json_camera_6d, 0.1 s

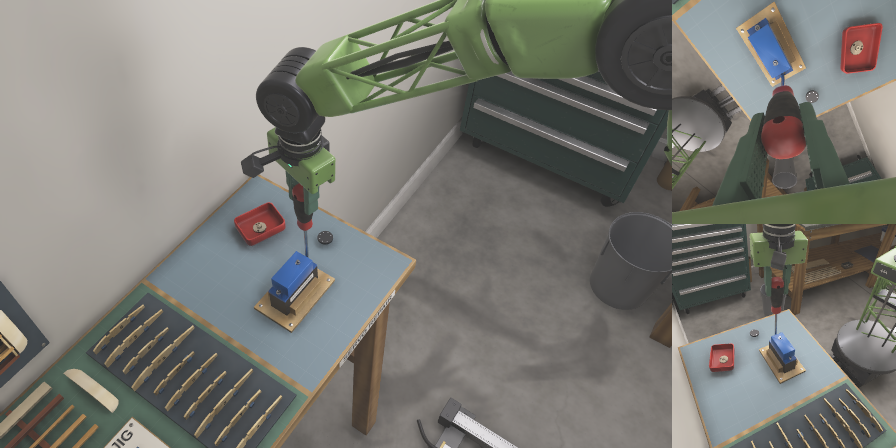R -54 -34 1038, -1 62 79, -65 -60 47, 31. Base. Camera 1886, -1 -62 -79
{"arm": {"position": [-0.054, -0.034, 1.038], "rotation": [-0.761, 0.507, -0.404, -0.648, -0.602, 0.466], "gripper": 0.031}, "base": [0.000, 0.000, 0.000]}

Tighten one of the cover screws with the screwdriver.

{"arm": {"position": [-0.055, -0.034, 1.038], "rotation": [-0.494, 0.677, -0.546, -0.870, -0.395, 0.297], "gripper": 0.001}, "base": [0.000, 0.000, 0.000]}
